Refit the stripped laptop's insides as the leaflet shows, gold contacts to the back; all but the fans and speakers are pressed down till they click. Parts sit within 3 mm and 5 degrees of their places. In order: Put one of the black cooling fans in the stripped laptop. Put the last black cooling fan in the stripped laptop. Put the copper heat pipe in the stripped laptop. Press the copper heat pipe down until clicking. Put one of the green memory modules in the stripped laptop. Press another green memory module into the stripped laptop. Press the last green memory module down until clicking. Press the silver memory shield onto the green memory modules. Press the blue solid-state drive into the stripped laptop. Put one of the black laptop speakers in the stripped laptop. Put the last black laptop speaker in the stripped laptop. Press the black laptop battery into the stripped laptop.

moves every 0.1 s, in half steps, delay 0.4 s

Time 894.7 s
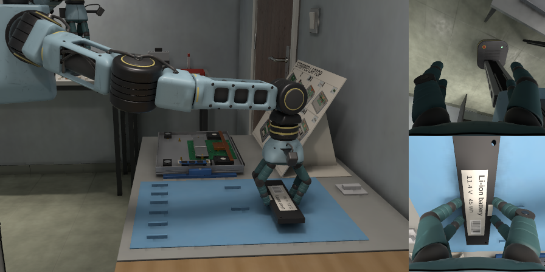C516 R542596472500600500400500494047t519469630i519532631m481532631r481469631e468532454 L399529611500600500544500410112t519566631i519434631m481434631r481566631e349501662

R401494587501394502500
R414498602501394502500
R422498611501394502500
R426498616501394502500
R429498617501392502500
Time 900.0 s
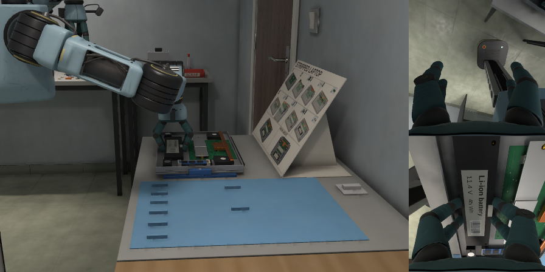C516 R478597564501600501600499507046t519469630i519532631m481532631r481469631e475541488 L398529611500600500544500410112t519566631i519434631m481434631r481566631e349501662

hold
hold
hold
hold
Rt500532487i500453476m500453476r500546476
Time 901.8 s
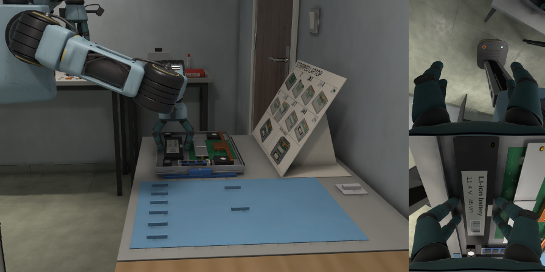C516 R478597565500600500600500507062t519461631i519539631m481539631r481462631e475540488 L399529611500600500544500410112t519566631i519434631m481434631r481566631e349501662

R487388548
R479382577
R473390593e502434607
R474410590e495436599
R477430572e491442579
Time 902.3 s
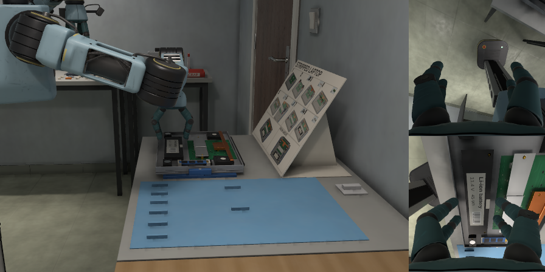C516 R477585567500600501600500507062t519461631i519539631m481539631r481461631e477537489 L399529611500600500544500410112t519566631i519434631m481434631r481566631e349501662

R487458542e493462546
hold
R498496501
hold
hold
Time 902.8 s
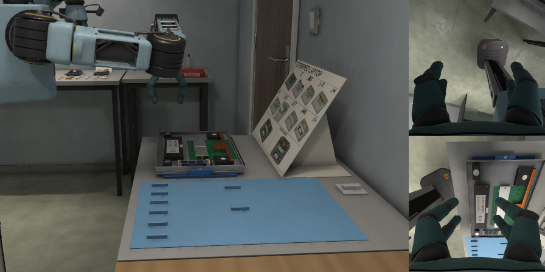C516 R472564586500600500600500507062t519461631i519539631m481539631r481461631e477524509 L398529612500600500544500410112t519566631i519434631m481434631r481566631e349501662

hold
hold
hold
hold
hold
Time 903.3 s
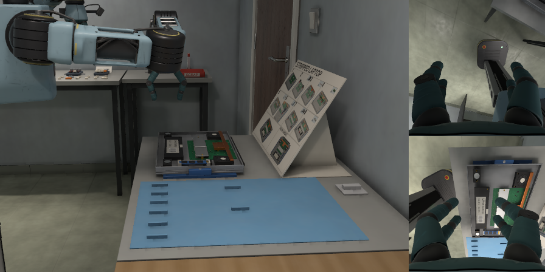C516 R472563587500600500600500507062t519461631i519539631m481539631r481461631e476522511 L399529612500600500544500410112t519566631i519434631m481434631r481566631e349501662

hold
hold
hold
hold
hold
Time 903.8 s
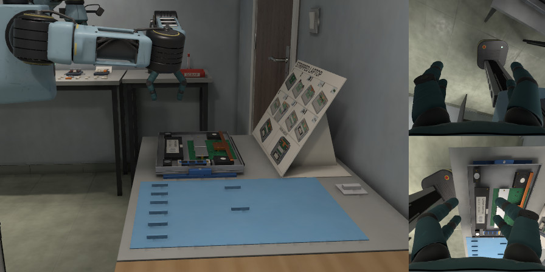C516 R472563587500600500600500507062t519461631i519539631m481539631r481461631e477522511 L399529612500600500544500410112t519566631i519434631m481434631r481566631e349501662

hold
hold
hold
hold
hold
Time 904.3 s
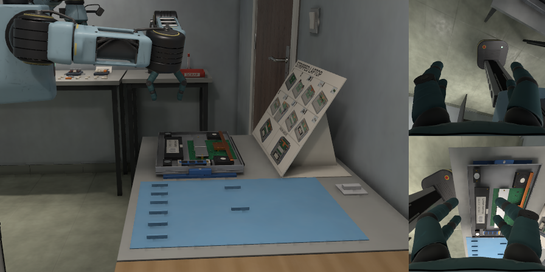C516 R472563587500600500600500507062t519461631i519539631m481539631r481461631e477522511 L399529612500600500544500410112t519566631i519434631m481434631r481566631e349501662

done
